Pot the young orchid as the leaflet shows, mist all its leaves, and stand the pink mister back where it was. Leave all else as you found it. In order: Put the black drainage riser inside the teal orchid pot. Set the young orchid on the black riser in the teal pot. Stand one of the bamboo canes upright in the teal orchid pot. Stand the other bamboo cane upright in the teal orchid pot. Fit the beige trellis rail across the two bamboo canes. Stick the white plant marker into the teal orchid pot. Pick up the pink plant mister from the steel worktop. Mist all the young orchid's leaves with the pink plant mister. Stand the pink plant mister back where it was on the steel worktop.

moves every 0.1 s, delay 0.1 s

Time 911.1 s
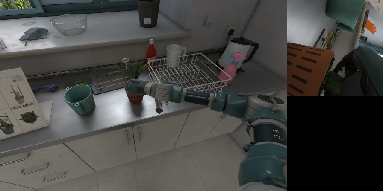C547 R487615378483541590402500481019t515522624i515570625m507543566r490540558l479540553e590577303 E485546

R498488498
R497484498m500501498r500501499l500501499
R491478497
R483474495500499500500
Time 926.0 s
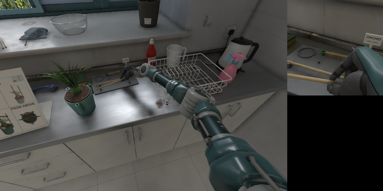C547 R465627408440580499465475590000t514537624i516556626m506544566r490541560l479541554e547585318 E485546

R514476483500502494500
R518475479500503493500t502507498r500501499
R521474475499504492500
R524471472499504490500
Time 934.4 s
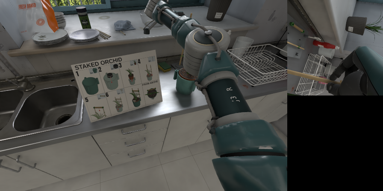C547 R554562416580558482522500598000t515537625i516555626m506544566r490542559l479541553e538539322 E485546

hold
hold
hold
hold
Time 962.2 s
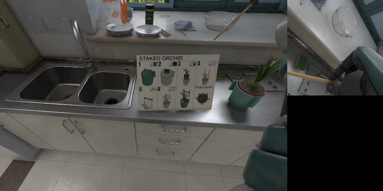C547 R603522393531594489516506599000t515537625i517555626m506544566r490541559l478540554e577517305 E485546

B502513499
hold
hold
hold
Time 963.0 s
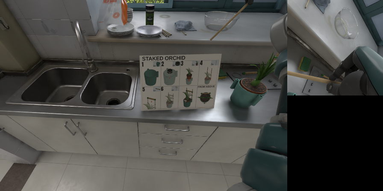C546 R596523397532594491512506599000t515537625i517555626m506544566r490541559l478540554e573518308 E483546

E394480
E403482
R500500497 E432487
hold
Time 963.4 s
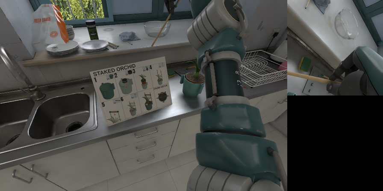C542 R521524421533594504472506596000t515537625i517555626m506544566r490541559l478540554e535519330 E460541

hold
hold
hold
hold
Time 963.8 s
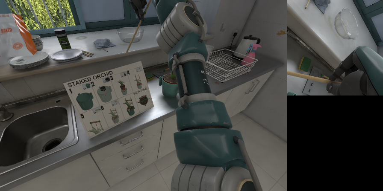C540 R496525422532594508460506591000t515537625i517555626m506544566r490541559l478540554e522520333 E452540

hold
R504502497501500498500
R508506496501500496500
R514512498501500493500
R518517501502500490500
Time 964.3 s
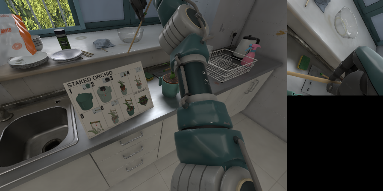C540 R498526421535593509460506591000t515537625i517555626m506544566r490541559l478540554e525522334 E452540

R520523506504500487500
R520529509505501485500
R518534512506501484500
R515538512507501484500
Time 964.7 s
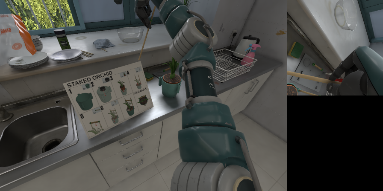C540 R507536425551585513462509592000t515537625i517555626m506544566r490541559l478540554e533529337 E452540

R511542509509502484500
R508544506510502485500e516522503
R505542503510502488500e513518502
R502537500508501490500
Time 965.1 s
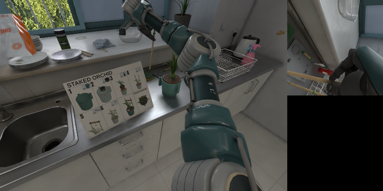C540 R512553430570568521466506594000t515537625i517555626m506544566r490541559l478540554e541539338 E452540

R500527498506501493500
R499517498504501496500
R499508498t503508498i501491497
hold
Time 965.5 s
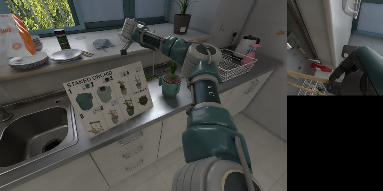C540 R513565430577558525468500595000t515537625i517555626m506544566r490541559l478540554e544544339 E452540

hold
hold
hold
hold
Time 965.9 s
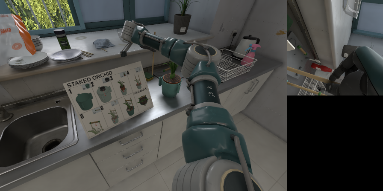C540 R513566431578558525469500595000t516536625i516554626m506544566r490541559l478540554e543544339 E452540

R500498500t500508497i501492497
hold
R500498499
hold
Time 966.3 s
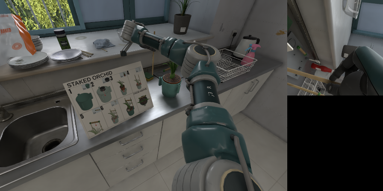C540 R513565431577558526468500595000t515536625i516554626m506544566r490541559l478540554e543544339 E452540

R501499498501500500500
R501499498
R505499499
R511499500
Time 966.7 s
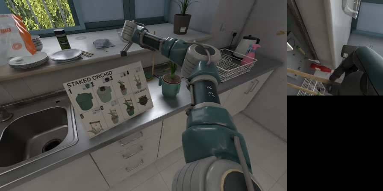C540 R513565431578558526468500595000t515536625i516554626m506544566r490541559l478540554e543544339 E452540

R520500501500500501500
R526501502500500502500
R525501502
R518500501500500501500
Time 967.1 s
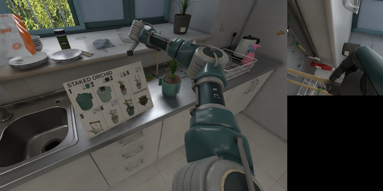C540 R523566433576559526468499595000t515536625i516554626m506544566r490541559l478540554e550546337 E452540

R509500500
R503499499
hold
hold
R501501498
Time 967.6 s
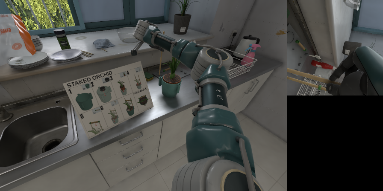C540 R525566433576559526468499595000t515536625i516554626m506544566r490541559l478540554e552546337 E452540

R502503498
R504506499
R504508499500500501500
R504507499
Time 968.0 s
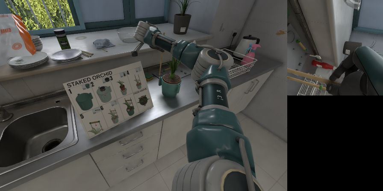C540 R527568433576559526468499595000t515536625i516554626m506544566r490541559l478540554e553548337 E452540

R503504499
R501503500
R501503500
R501504499
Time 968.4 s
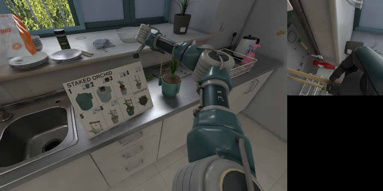C540 R527571434576560526469499595000t515536625i516554626m506544566r490541559l478540554e553548336 E452540

R501504499
R501504498
R500504498
R500503498
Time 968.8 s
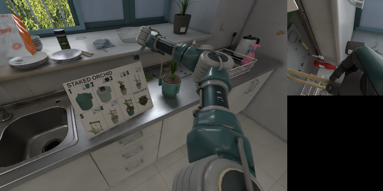C540 R528573434576560526468499595000t515536625i516554626m506544566r490541559l478540554e553549336 E452540

R500502498
hold
hold
hold
